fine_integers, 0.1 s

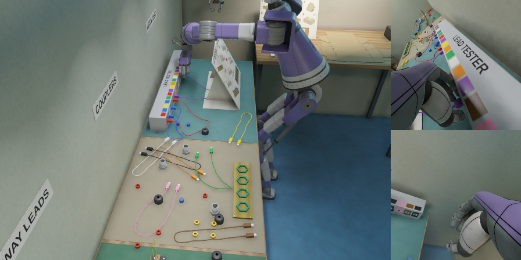R 440 -240 333, 1 0 -100, 99 -17 1, 23, tips 15 28 124, 24 65 125, 6 66 125, -10 40 66. L 545 95 54, 0 0 -100, 17 -98 0, 23, tips 13 -28 124, 25 -67 124, 7 -65 125, -10 -40 66. Base. Camera -3 1736 966, 22 -76 -60, -96 -28 -1
44024,-24045,33308,23957,20202,102,2324,1509,2754,12406,2369,6532,12513,622,6624,12490,-1007,4034,6603,54465,9478,5356,-31296,-2737,64,2327,1271,-2779,12404,2489,-6662,12405,689,-6549,12502,-998,-4041,6606,0,0,0

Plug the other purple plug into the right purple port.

44129,-23929,33297,23954,20200,77,2311,1523,2745,12406,2371,6527,12514,670,6611,12506,-1031,4034,6596,53715,9571,6956,-31316,-2677,11,2475,1443,-2921,12398,2389,-6462,12505,889,-7149,12702,-996,-4041,6616,33,35,7
